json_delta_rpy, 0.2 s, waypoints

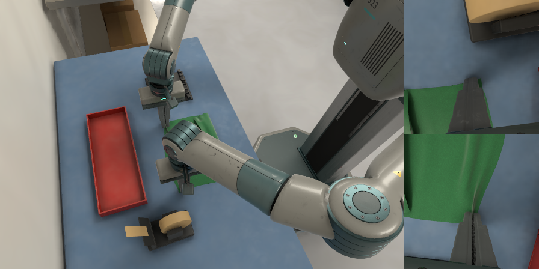R 684 -105 13, 1 0 -100, 100 0 1, 2. L 685 136 13, 1 0 -100, 100 0 1, 0. Base. Camera 757 425 756, -20 -51 -84, -95 30 5

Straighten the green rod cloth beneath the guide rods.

{"right": {"position": {"x": -4.8, "y": -0.9, "z": -4.1}, "rotation": {"roll": -0.1, "pitch": 0.7, "yaw": 0.0}, "grip": 0.00}, "left": {"position": {"x": -4.2, "y": 1.0, "z": -4.1}, "rotation": {"roll": 0.1, "pitch": 0.1, "yaw": 0.0}}, "base": {"forward": -0.1, "left": 0.0, "turn_left": 0.0}}
